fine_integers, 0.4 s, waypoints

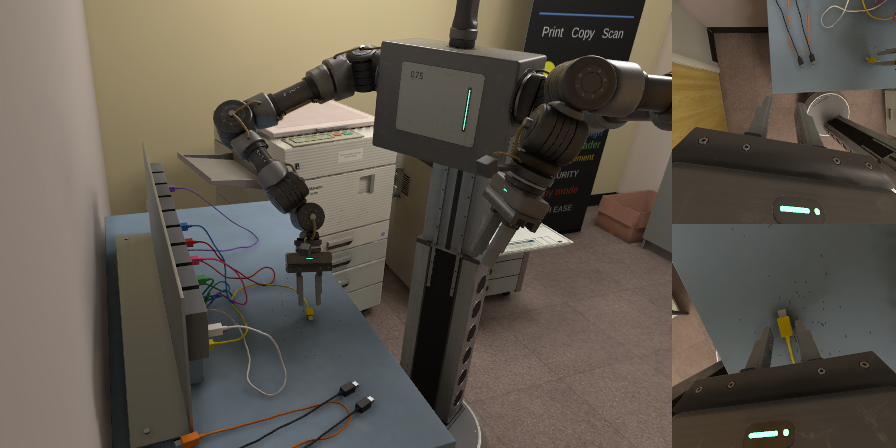R 421 -125 42, 27 32 -91, 75 -66 -1, 32. L 529 323 392, 24 -24 -94, -70 -72 0, 32. Base. Camera 1291 593 789, -72 -54 -43, -62 78 6
42118,-12543,4214,-26432,-12024,-5723,3171,52943,32320,39239,27549,-11217,4814,3171,0,0,0

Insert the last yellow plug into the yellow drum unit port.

42433,-12339,1634,-26421,-12019,-5749,3171,52953,32295,39244,27549,-11219,4813,3171,2,0,3
